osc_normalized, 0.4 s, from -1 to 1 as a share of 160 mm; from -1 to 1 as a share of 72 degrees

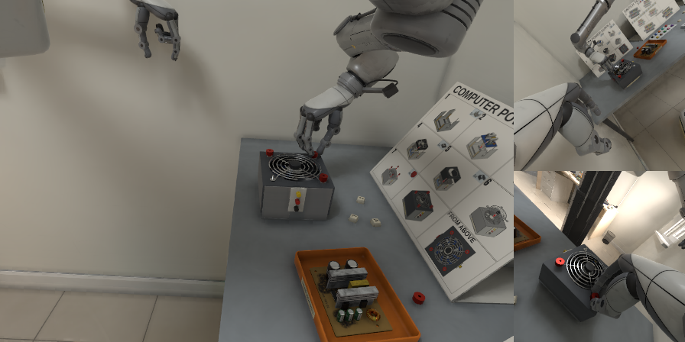R 623 -137 111, -3 1 -100, -81 59 3, 9, tips 16 37 134, 25 63 135, 7 61 134, -11 44 67. L 497 255 272, 0 0 -100, -56 83 0, 31, tips 13 -18 134, 16 -84 136, 7 -47 80, -11 -43 71. Base. Camera -1 -447 438, 69 52 -50, 63 -77 7

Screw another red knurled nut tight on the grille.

[0.004, -0.004, -0.001, -0.004, 0.000, -0.646, 1.00, -0.005, -0.026, 0.008, 0.004, 0.013, 0.002, -0.006, 0.010, 0.001, 0.000, 0.003, -0.011, 0.000, 0.000, 0.000, 0.000, 0.000, 0.000, 0.39, 0.000, 0.000, 0.000, 0.000, 0.000, 0.000, 0.000, 0.000, 0.000, 0.000, 0.000, 0.000, 0.000, 0.000, 0.000]
